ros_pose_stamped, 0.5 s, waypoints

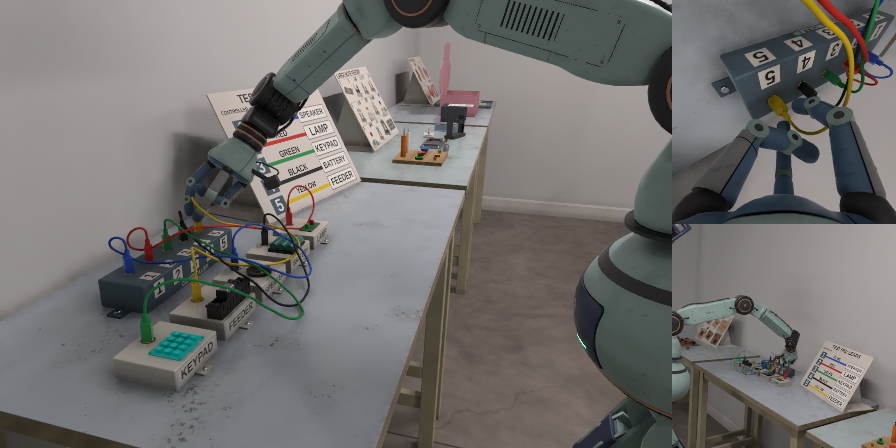R 704 -75 77, 39 51 -76, 45 62 64, 29, tips 0 28 102, 17 9 147, -17 9 147. Base. Camera 191 722 378, 29 -90 -33, -95 -31 0
pose: {position: {x: 0.7041, y: -0.0754, z: 0.0772}, orientation: {x: 0.295, y: 0.892, z: 0.324, w: 0.112}}
gripper: {position: 0.0287}
thumb: {thumb_x: 0.0000, thumb_y: 0.0282, thumb_z: 0.1022}
index: {index_x: 0.0172, index_y: 0.0089, index_z: 0.1469}
middle: {middle_x: -0.0171, middle_y: 0.0092, middle_z: 0.1466}
base: {forward: 0.0000, left: 0.0000, turn_left: 0.000}

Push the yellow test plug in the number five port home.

pose: {position: {x: 0.6911, y: -0.0913, z: 0.1325}, orientation: {x: 0.296, y: 0.892, z: 0.324, w: 0.111}}
gripper: {position: 0.0289}
thumb: {thumb_x: 0.0000, thumb_y: 0.0281, thumb_z: 0.1023}
index: {index_x: 0.0161, index_y: 0.0099, index_z: 0.1469}
middle: {middle_x: -0.0168, middle_y: 0.0089, middle_z: 0.1469}
base: {forward: -0.0001, left: -0.0002, turn_left: 0.000}
